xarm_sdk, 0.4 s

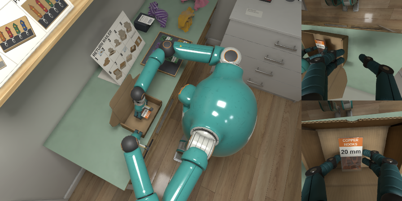R 375 116 925, -2 0 -100, 4 100 -1, 51, tips 0 -35 146, 12 33 146, -12 32 147. L 311 312 1018, 16 -26 -95, 1 97 -26, 35, tips 0 26 146, 12 -25 147, -12 -25 147. Base. Camera 77 483 2032, 23 -37 -90, -90 -43 -5
right.set_servo_cartesian([375.2, 116.0, 925.5, -179.7, -1.0, 177.8])
right.set_gripper_position(344)
right.move_thumb(0.0, -35.4, 145.6)
right.move_index(11.5, 32.9, 146.3)
right.move_middle(-11.5, 32.4, 146.6)
left.set_servo_cartesian([310.8, 312.2, 1018.4, -164.9, 9.3, -178.3])
left.set_gripper_position(233)
left.move_thumb(0.0, 26.2, 145.6)
left.move_index(11.5, -25.4, 146.6)
left.move_middle(-11.5, -25.4, 146.7)
base.move(0.0, 0.0, 0.0)

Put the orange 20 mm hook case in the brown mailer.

right.set_servo_cartesian([378.7, 117.4, 884.2, -180.0, -0.8, 177.8])
right.set_gripper_position(240)
right.move_thumb(0.0, -21.5, 142.8)
right.move_index(11.5, 23.1, 144.4)
right.move_middle(-11.5, 21.0, 144.5)
left.set_servo_cartesian([310.8, 312.0, 1018.4, -164.9, 9.3, -178.3])
left.set_gripper_position(234)
left.move_index(11.5, -25.5, 146.5)
left.move_middle(-11.5, -25.6, 146.6)
base.move(0.0, 0.1, 0.0)
